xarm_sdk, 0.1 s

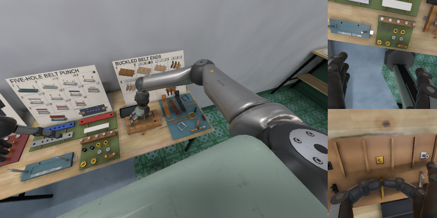R 548 -34 32, 0 16 -99, 6 99 16, 0, tips 0 -10 129, 23 87 141, 0 7 130, -23 87 141. L 399 339 346, 0 0 -100, 0 -100 0, 126, tips 0 76 145, 23 -74 147, 0 -74 147, -23 -74 147. Base. Head -22 54. Camera 122 -26 708, 54 -22 -81, -37 -93 0
right.set_servo_cartesian([548.0, -34.2, 31.8, 170.7, -0.3, 176.5])
right.set_gripper_position(0)
right.move_thumb(0.0, -10.3, 128.7)
right.move_index(23.0, 87.4, 140.5)
right.move_middle(0.0, 7.2, 130.4)
right.move_ring(-23.0, 86.9, 140.5)
left.set_servo_cartesian([399.4, 339.5, 346.5, 180.0, 0.2, 0.0])
left.set_gripper_position(850)
left.move_thumb(0.0, 75.7, 144.9)
left.move_index(23.0, -74.0, 146.6)
left.move_middle(0.0, -74.0, 146.6)
left.move_ring(-23.0, -74.0, 146.6)
base.move(0.0, 0.0, 0.0)
head.move(-22.0, 54.0)

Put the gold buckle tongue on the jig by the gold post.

right.set_servo_cartesian([548.3, -34.2, 31.1, 170.7, -0.4, 176.5])
right.set_gripper_position(12)
right.move_thumb(0.0, -11.7, 128.6)
right.move_index(23.0, 86.8, 140.6)
right.move_middle(0.0, 8.0, 130.2)
right.move_ring(-23.0, 86.3, 140.5)
left.set_servo_cartesian([399.5, 339.3, 346.5, 180.1, 0.2, 0.0])
head.move(-21.8, 54.1)
